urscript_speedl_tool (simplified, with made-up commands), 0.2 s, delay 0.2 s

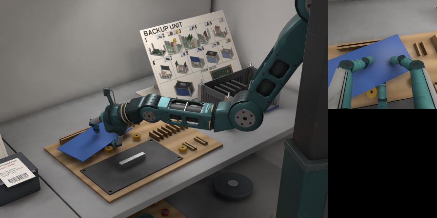R -184 772 1324, -36 74 57, 93 34 14, 46, tips 0 -32 153, 27 16 152, -27 16 153. Base. Camera 816, 0 46 89, 100 1 0

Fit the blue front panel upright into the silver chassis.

speedl(in_tool([-0.009, 0.009, -0.007, 0.00, 0.00, 0.00]), a=5)
rq_move(191)
set_thumb([0.000, 0.019, -0.007])
set_index([-0.029, -0.015, -0.010])
set_middle([0.028, -0.016, -0.010])
set_base([0.000, 0.000, 0.00])
